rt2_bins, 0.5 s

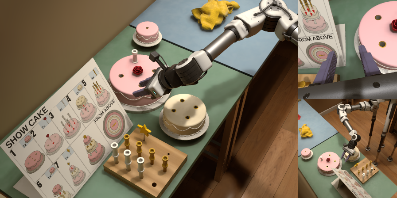R 705 477 174, 63 39 -67, 53 -85 0, 42. Base. Camera -121 974 1199, 56 -36 -75, -55 -84 -1

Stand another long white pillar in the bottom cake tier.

0 25 180 127 128 127 185 157 128 128 128
